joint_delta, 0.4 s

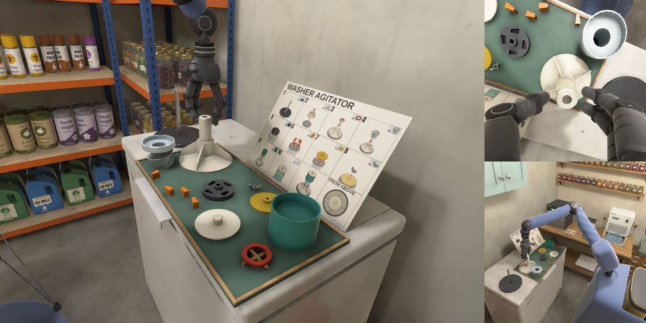R joints 128 23 -127 96 -66 32 49, 812 -125 167, 0 1 -100, -34 94 1, 55, tips 0 -39 177, 15 39 178, -15 39 178. Torso joints 576. Base. Camera 462 -924 453, 47 76 -46, 86 -51 4

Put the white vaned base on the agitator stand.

R494501494507512490508485t500512498i500491499m500491499
